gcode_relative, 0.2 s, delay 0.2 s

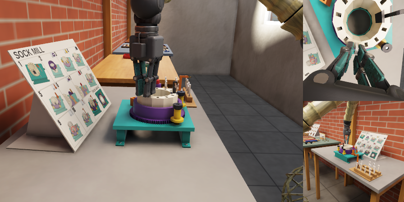R 695 34 157, -1 1 -100, -88 48 1, 12. Base. Camera 657 751 346, 3 -95 -30, -100 -4 3

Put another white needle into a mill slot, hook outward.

G91 G1 X0.1 Y-0.2 Z6.7
